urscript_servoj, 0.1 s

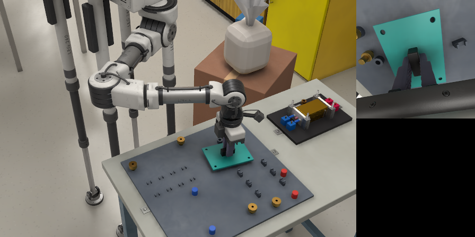R joints 72 90 -89 119 90 -91 -18, 656 -93 35, 0 0 -100, 90 -43 0, 15. Torso joints 661. Base. Camera 1258 -885 1038, -54 52 -66, 70 72 0
servoj([1.2594, 1.5713, -1.5547, 2.0789, 1.5762, -1.5840, -0.3073])
rq_move(219)
set_torso([0.661])
set_base([0.000, 0.000, 0.0000])

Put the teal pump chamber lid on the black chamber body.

servoj([1.2248, 1.6358, -1.4761, 2.0704, 1.6716, -1.6218, -0.2801])
rq_move(254)
set_base([0.000, 0.000, 0.0001])
